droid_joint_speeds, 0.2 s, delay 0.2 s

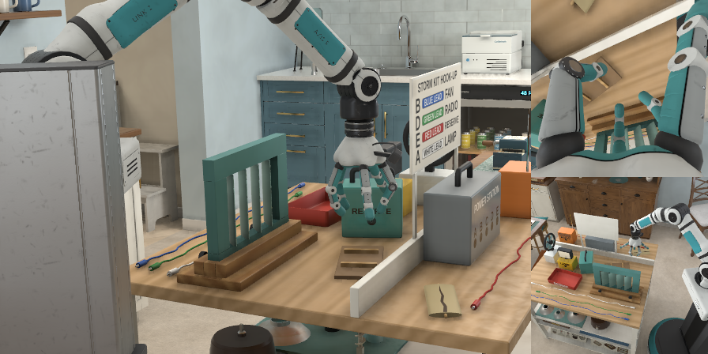R joints 57 49 86 0 46 -137, 394 -507 173, -1 1 -100, 17 99 0, 68, tips 0 -42 147, 108 -35 133, 24 34 147, -25 34 147, -113 -37 129. Torso joints 867. Base. Camera -1334 -474 620, 97 9 -21, 8 -100 -4

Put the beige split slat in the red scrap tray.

[0.28, 0.46, -0.52, 0.00, 0.05, -0.45, 0.57, 0.000, 0.000, 0.000, 0.000, 0.000, 0.000, 0.000, 0.000, 0.000, 0.000, 0.000, 0.000, 0.000, 0.000, 0.000, 0.000, 0.000, 0.000, 0.00]
